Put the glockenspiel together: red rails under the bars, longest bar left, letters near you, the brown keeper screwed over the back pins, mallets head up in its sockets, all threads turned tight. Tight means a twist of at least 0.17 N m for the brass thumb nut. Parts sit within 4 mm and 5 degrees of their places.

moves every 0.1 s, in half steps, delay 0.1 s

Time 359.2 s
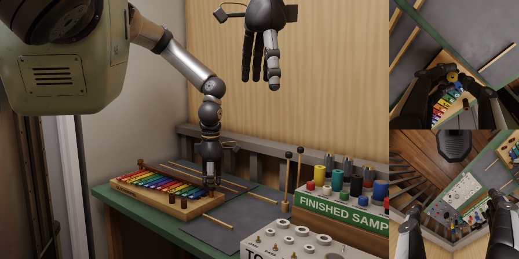C513 R533515420500600500497500600126t500425645i523574647m500574647r477574647e515426348 L511610525499600501485501401018t500516645i523496643m500480648r477497643e469494567

L492498499501522502500m500525489r500501500
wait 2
Lt500488495m500518494
Lt500496498m500507498
L491498502t500501500m500499500r500499500
Li500499500
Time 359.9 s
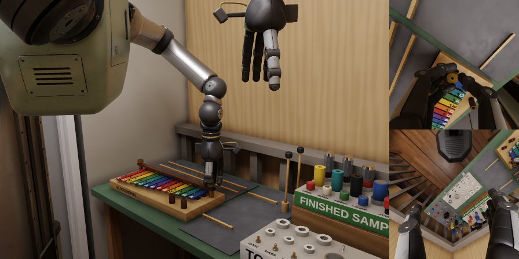C513 R533515420500600500497500600126t500425645i523574647m500574647r477574647e515426348 L511610525499600502473501404019t500516645i523496643m500480648r477498642e470494566

Li500498500m500499500r500498500
Lt500500499r500498500
L494500500t500502499i500496500m500498499r500496500
Lt500506499i500490502m500494499r500489502
Lt500509499i500485503m500492499r500484503
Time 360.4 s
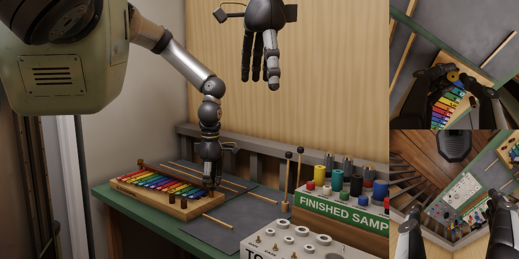C513 R533515420500600500497500600126t500425645i523574647m500574647r477574647e515426348 L510611526499600502473501404026t500520645i523491643m500476647r477493643e469494567

Lt500507500i500486503m500496499r500485503
Lt500504500m500500499r500489502
Lt500501500i500495501m500503499
Li500497501m500503500r500497501
Lm500503500
L497498500
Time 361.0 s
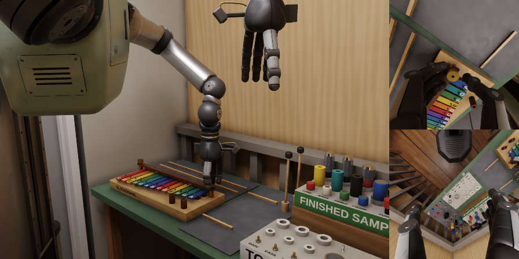C513 R533515420500600500497500600126t500425645i523574647m500574647r477574647e515426348 L510611526499600502473501404034t500526645i523477646m500475646r477477646e469494567

hold
L497498500
L497498500
L497498500502496499500
L497498500502468499500
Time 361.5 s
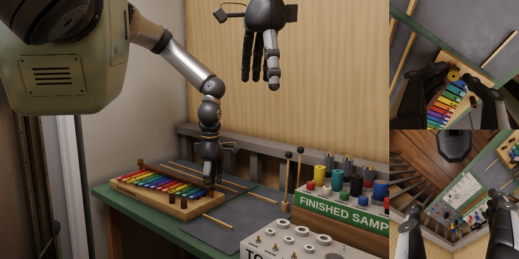C513 R533515420500600500497500600126t500425645i523574647m500574647r477574647e515426348 L509611526499600502473501404032t500526645i523476647m500476646r477476646e469494567

L497498497499438498500
L497498497499424498500
L497500497500422500500e507498499
L499498498500424500500
L500498497500428500500
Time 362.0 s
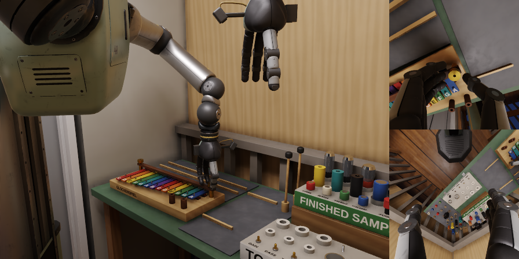C513 R533515420500600500497500600126t500425645i523574647m500574647r477574647e515426348 L509611526499600502532502405032t500526645i523476647m500476646r477476646e469494567

L497498497500454500500
L499498498
L497498500500498500500
hold
hold
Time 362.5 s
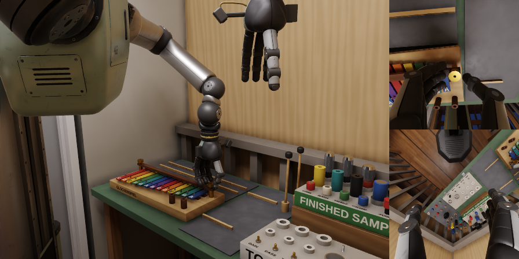C513 R533515420500600500497500600126t500425645i523574647m500574647r477574647e515426348 L509611526499600501557502418032t500526645i523476647m500476646r477476646e469494567

L500498497
L503500497
hold
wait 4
L497498500
hold
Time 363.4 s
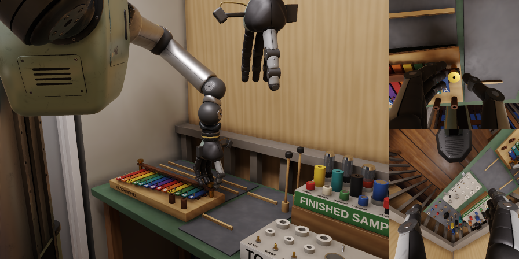C513 R533515420500600500497500600126t500425645i523574647m500574647r477574647e515426348 L510611526499600501557502418032t500526645i523476647m500476646r477476646e469494567

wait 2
Lt500497500i500503500m500503500r500503500
Lt500495500i500505500m500504500r500505500
Lm500504500
Lt500495500i500505500m500504500r500505500
Lt500495500i500505500m500504500r500505500
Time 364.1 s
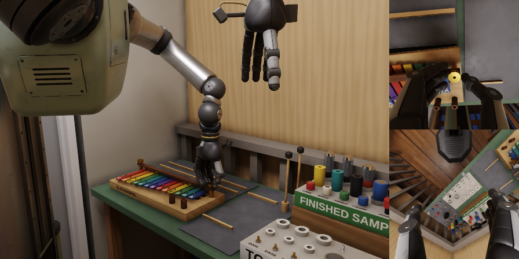C513 R533515420500600500497500600126t500425645i523574647m500574647r477574647e515426348 L510611526499600501557502418025t500522645i523481647m500480646r477481646e469494567

Lt500501500i500505500m500504500r500505500
Lt500501500i500505500m500499500r500505500
Li500505500m500499500r500505500
Li500505500r500505500
Li500505500r500505500
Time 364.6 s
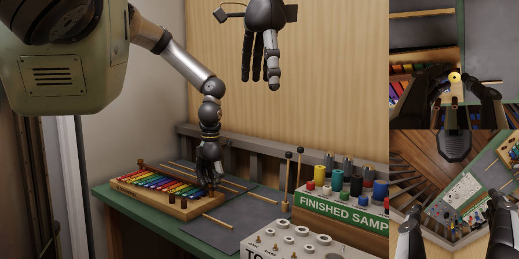C513 R533515420500600500497500600126t500425645i523574647m500574647r477574647e515426348 L510611526499600501557502418024t500522645i523488647m500480647r477488647e469494567

Li500505500r500505500
Li500505500r500505500
Lt500499500i500501500r500501500
Lt500491497i500503498m500505499r500503498
Lt500483493i500507496m500509497r500507496
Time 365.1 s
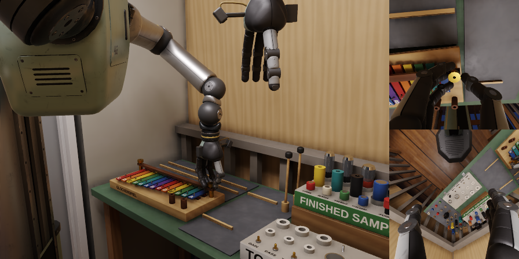C513 R533515420500600500497500600126t500425645i523574647m500574647r477574647e515426348 L510611526499600501557502418024t500522645i523493647m500480647r477493647e469494567

Lt500478490i500510495m500512496r500509495
L499498498502508499500t500480492r500507497
L497498497502522499500t500482493i500504499m500513496
L497498497500530500500m500515495
L497498497500534500500i500501500m500517495r500501500
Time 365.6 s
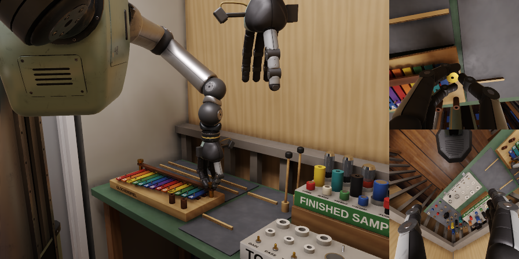C513 R533515420500600500497500600126t500425645i523574647m500574647r477574647e515426348 L510611525499600502548502412019t500516643i523503642m500479647r477502642e470495567

L497498500500526500500r500501500
L497498500500512500500
L497498500500504500500i500501500m500518494r500501500
Lr500501500
hold
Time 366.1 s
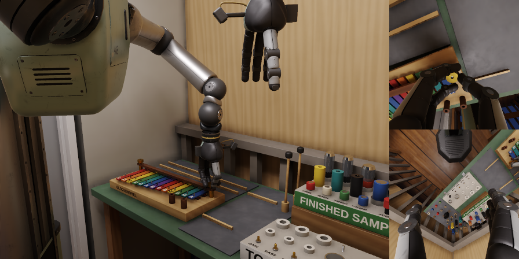C513 R533515420500600500497500600126t500425645i523574647m500574647r477574647e515426348 L510611525499600502534502406018t500515643i523504642m500479647r477503642e470495566

L497498500500512500500r500501500
L496498498500532500500i500501500
L496498498500534500500
L497496500500518500500
L497498500500506500500
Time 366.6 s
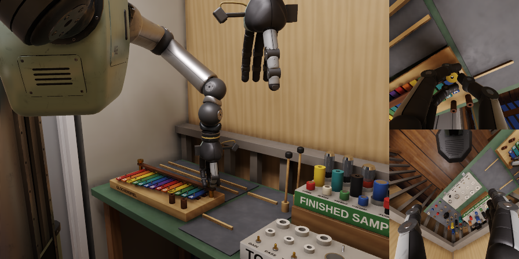C513 R533515420500600500497500600126t500425645i523574647m500574647r477574647e515426348 L510611525499600502516502401017t500514643i523505642m500479647r477504642e470495566

L497498500
Lt500486494m500519494
Lt500493497m500510497
Lt500499500m500501500
Lt500501500i500499500m500499500r500499500
hold
Lt500500499i500498500m500499499r500498500
Lt500500499i500498500r500498500
Lt500504500i500494501m500495500r500494501
Lt500511501i500484503m500492500r500484503
Lt500515501i500478504r500484503
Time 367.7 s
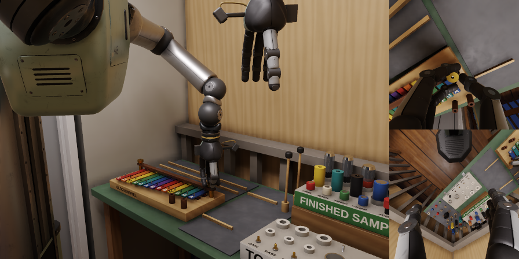C513 R533515420500600500497500600126t500425645i523574647m500574647r477574647e515426348 L510611525499600502516502401023t500518643i523502642m500477647r477502642e470495566

Lt500510501i500480503m500496500r500479503
Lt500504501i500486502m500499500r500485502
Lt500499501i500492501m500502500
Lt500497500r500495501
Lt500497500m500503500
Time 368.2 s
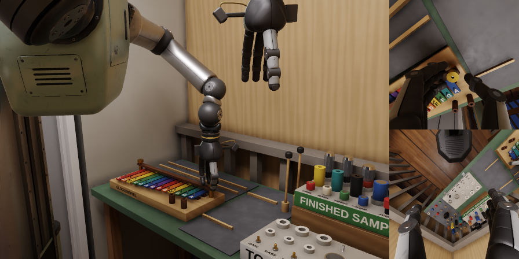C513 R533515420500600500497500600126t500425645i523574647m500574647r477574647e515426348 L510611525499600502516502401039t500528645i523477647m500472647r477477646e470495566

Lm500503500
Li500499500m500503500
hold
L499490498t500501500i500498500m500500499r500498500
L499478498m500499500
L501468502500484500500m500499500
L505462506498458501500
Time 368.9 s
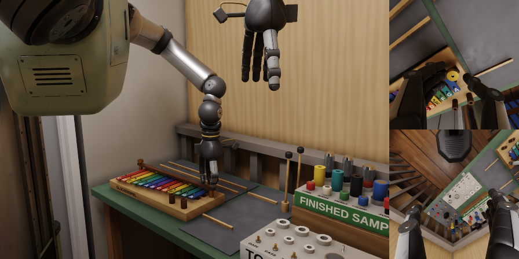C513 R533515420500600500497500600126t500425645i523574647m500574647r477574647e515426348 L510609525499600502515502401035t500527645i523475647m500475646r477475647e469494567

L509462508497440503500
L511468509495432504500
L512474511495430504500
L512476511497428503500
L510476512497428503500
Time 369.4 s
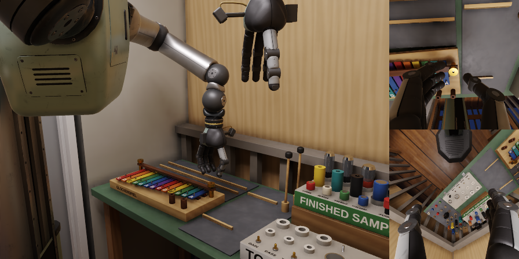C513 R533515420500600500497500600126t500425645i523574647m500574647r477574647e515426348 L513600528497600498565500424036t500527645i523474647m500474646r477474647e466491568

L510476512496428501500
L509476511496428501500
L509476511496426501500
L511478509494428500500
L512478511494428500500
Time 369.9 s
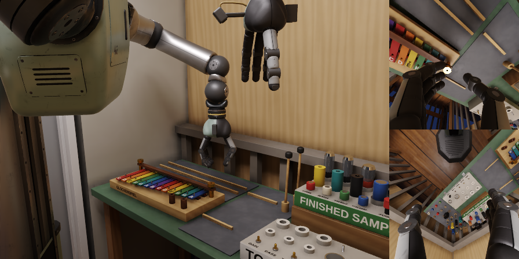C513 R533515420500600500497500600126t500425645i523574647m500574647r477574647e515426348 L516594532499600493599500483036t500527645i523474647m500474646r477474647e461489569

L509476511494428500500
L509476511496430498500
L509476511496428498500
L511476509496428498500
L511476509497426497500
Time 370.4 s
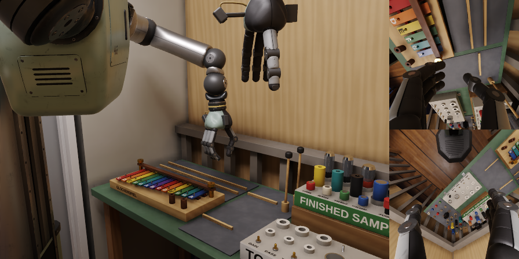C513 R533515420500600500497500600126t500425645i523574647m500574647r477574647e515426348 L520589535507599491587499549036t500527645i523474647m500474646r477474647e455486570

L511478509497428497500
L508478509496430498500
L508478509497432497500
L508482506497442497500
L503488503499464498500
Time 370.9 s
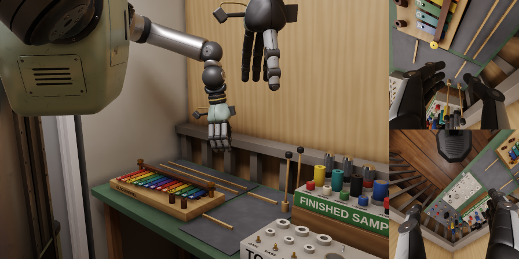C513 R533515420500600500497500600126t500425645i523574647m500574647r477574647e515426348 L523583538515599496537498593036t500527645i523474647m500474646r477474647e452484571

L501492502499480498500
L500494500499490498500
L499496498500494500500
hold
hold
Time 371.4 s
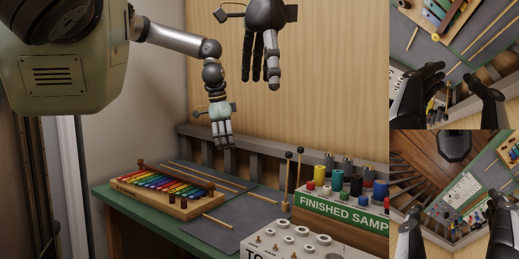C513 R533515420500600500497500600126t500425645i523574647m500574647r477574647e515426348 L524581539516599498517499599036t500527645i523474647m500474646r477474647e451484571

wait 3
L497498497
hold
hold
B499497500
B495488499
B489476498
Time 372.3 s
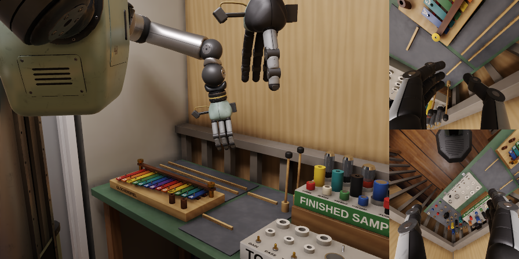C513 R533515419500600500497500600126t500425645i523574647m500574647r477574647e514426348 L524581539516599498517499599036t500527645i523474647m500474646r477474647e451484570

B484464497
B480455497
B477448497
B475444496
B475445496
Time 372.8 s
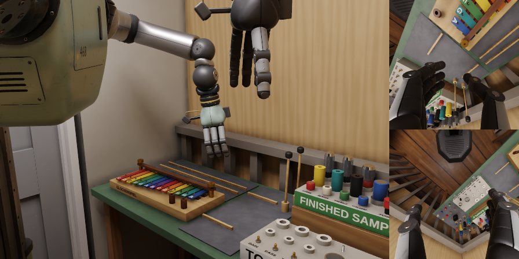C513 R523515394500600500498500600126t500425645i523574647m500574647r477574647e505426325 L516581513516599498518499598036t500527645i523474647m500474646r477474647e444484550

B477448496
B479453496
B483462497
L500500500 B488472498
B493483499
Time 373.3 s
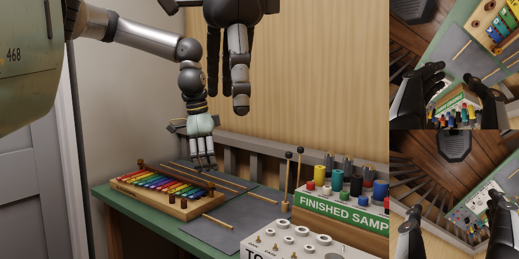C513 R512515366500600501499499600126t500425645i523574647m500574647r477574647e493426298 L506581486516599498520498598036t500527645i523474647m500474646r477474647e435484522

hold
hold
hold
hold
hold
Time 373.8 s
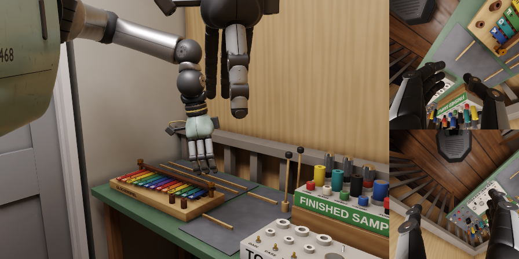C513 R512515366500600500499500600126t500425645i523574647m500574647r477574647e491426294 L506582485516599498520499598036t500527645i523474647m500474646r477474647e434484518

hold
hold
hold
hold
hold
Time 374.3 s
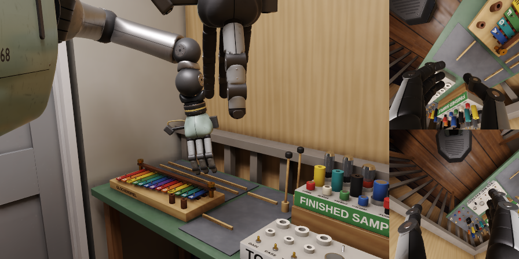C513 R511515364500600500499500600126t500425645i523574647m500574647r477574647e491426293 L505581484516599498520499598036t500527645i523474647m500474646r477474647e434484518

L499484498
L497466497
L502440499
L514422504
L547440518499500496500
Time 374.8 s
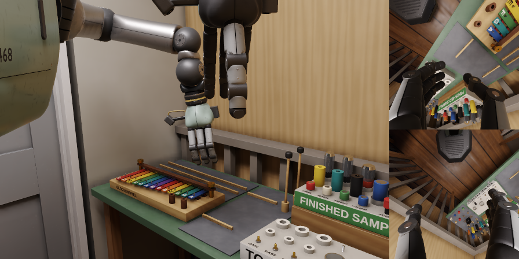C513 R511515364500600500499500600126t500425645i523574647m500574647r477574647e491426293 L506572484516599498520499598036t500527645i523474647m500474646r477474647e432483518

L580468532499500493500
L596488539499498493500
L600496541499498493500
L596498539499498493500
L598496538499498490500
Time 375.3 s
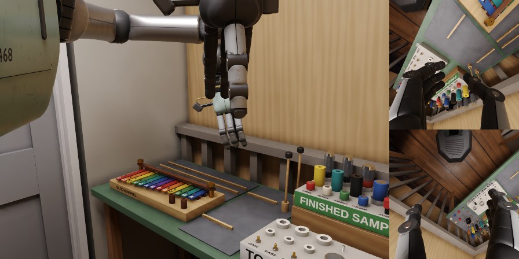C513 R512515365500600500499500600126t500425645i523574647m500574647r477574647e491426294 L530566495522598497519499598036t500527645i523474647m500474646r477474647e443485516

L595496538499500490500
L594496541499500490500e569504476
L597496541499498490500e579504470
L596498539501498492500
L584514534501498492500
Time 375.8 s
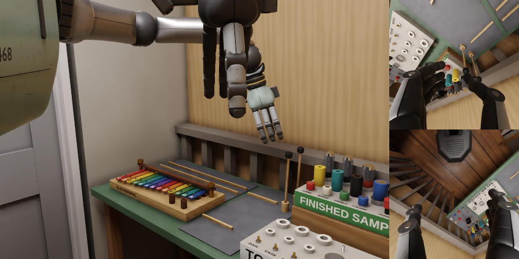C513 R511515365500600500499500600126t500425645i523574647m500574647r477574647e491426293 L557566506529596495518500598036t500527645i523474647m500474646r477474647e461487510

L571524529
L538526517502500496500
L512522505
L497514500
L496506498
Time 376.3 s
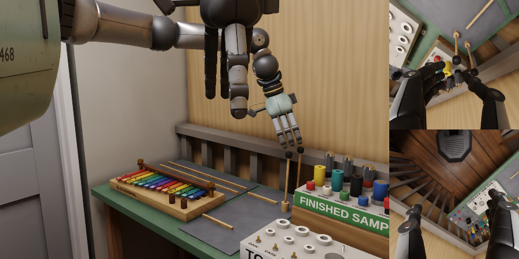C513 R512515365500600500499500600126t500425645i523574647m500574647r477574647e491426293 L570572511532594495518499598036t500527645i523474647m500474646r477474647e475490502

hold
hold
hold
L497498497
hold
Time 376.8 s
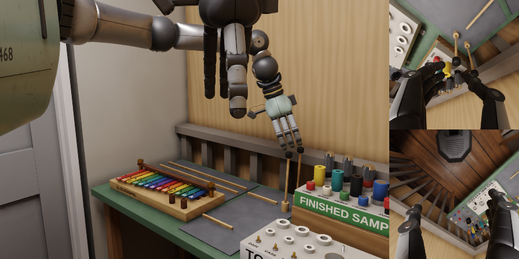C513 R511515365500600500499500600126t500425645i523574647m500574647r477574647e491426293 L570573511533594495517499598036t500527645i523474647m500474646r477474647e475491502

hold
hold
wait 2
L496496495
hold
hold
